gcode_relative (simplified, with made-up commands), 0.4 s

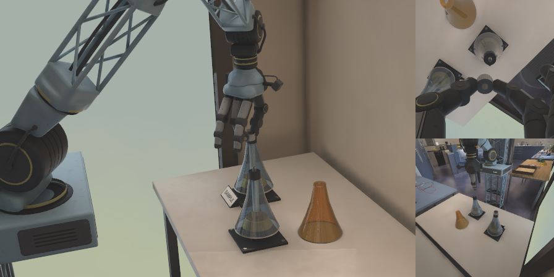R 610 223 310, 1 1 -100, -80 -60 -1, 19, tips 0 -22 175, 30 94 176, 0 20 176, -30 95 176. Base. Camera 151 -1280 902, 21 91 -36, 97 -25 -7

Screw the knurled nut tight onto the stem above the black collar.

G91 G1 X1.2 Y-16.2 Z-14.2 A0.2 B0.3 C1.3 S4.5
